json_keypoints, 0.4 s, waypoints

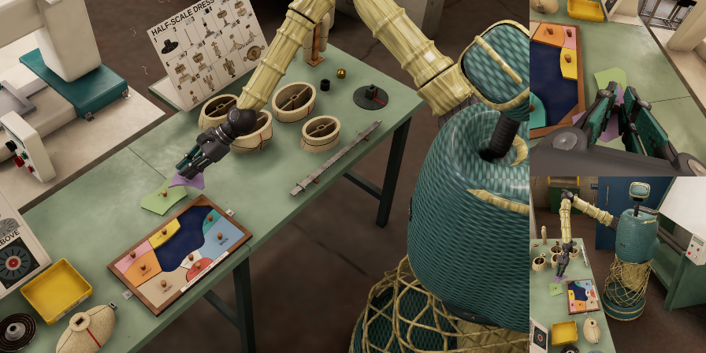R 837 -127 855, 67 39 -63, 51 -86 2, 13. Camera 385 977 2176, 13 -64 -76, -99 -17 -2
{"arm": {"points": [755.9, -174.5, 930.1, 828.2, -113.0, 854.7, 845.4, -141.7, 855.3]}}

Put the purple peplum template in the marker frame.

{"arm": {"points": [779.5, -166.5, 928.3, 814.5, -79.1, 853.1, 832.2, -88.3, 853.4]}}
